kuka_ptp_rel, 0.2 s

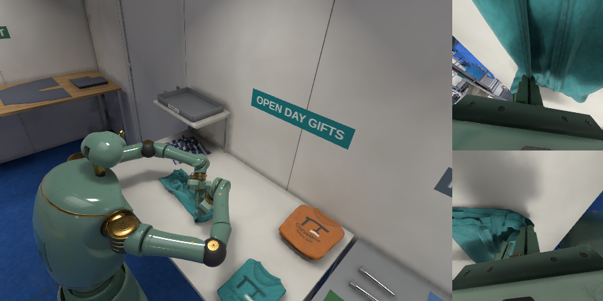R joints 104 55 -81 106 -101 111 86, 477 -206 60, -29 33 -90, -91 -39 15, 2. L joints 107 -1 -93 60 157 -88 -26, 517 -137 45, -44 -50 -74, 89 -36 -28, 3. Torso joints 153. Base. Camera -7 -887 997, 56 61 -56, 76 -65 5

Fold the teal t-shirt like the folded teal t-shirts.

R: PTP_REL {A1 0.34, A2 -3.61, A3 -2.85, A4 -7.63, A5 0.81, A6 3.87, A7 -9.34}
R: GRIP(0.2)
L: PTP_REL {A1 0.04, A2 0.02, A3 -0.01, A4 0.11, A5 -0.04, A6 0.08, A7 0.05}
L: GRIP(0.0)
